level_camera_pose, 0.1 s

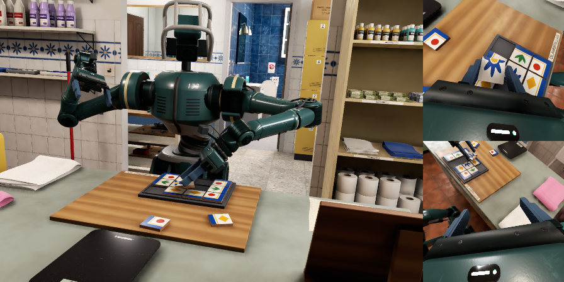R -413 163 1255, 39 62 -68, -69 -29 -66, 110. L -60 345 965, -74 66 -13, -11 7 99, 54. Base. Camera 413, 1 23 97, 100 -5 0
R397541564539562432431471434110 L485586491426566487489507599054 B500500500

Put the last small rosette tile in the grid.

L491587496426567499507508599048
